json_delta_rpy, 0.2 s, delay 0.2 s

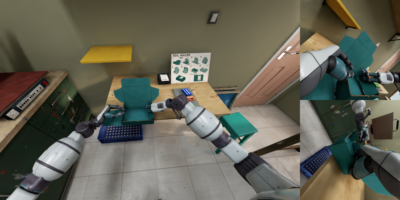R 667 -78 857, 62 11 -78, -10 99 6, 23, tips 23 60 149, 29 109 155, 5 98 154. L 622 164 896, 8 -98 -20, -98 -5 -17, 3, tips 21 -46 153, 29 -70 155, 6 -70 155. Base. Head -4 47. Camera 168 -6 1489, 68 -5 -73, -7 -100 0

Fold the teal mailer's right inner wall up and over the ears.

{"right": {"position": {"x": -0.4, "y": -8.2, "z": -3.5}, "rotation": {"roll": 0.7, "pitch": -0.2, "yaw": 0.0}}, "left": {"position": {"x": 0.7, "y": 8.1, "z": -18.3}, "rotation": {"roll": 0.9, "pitch": 3.8, "yaw": -0.5}}}
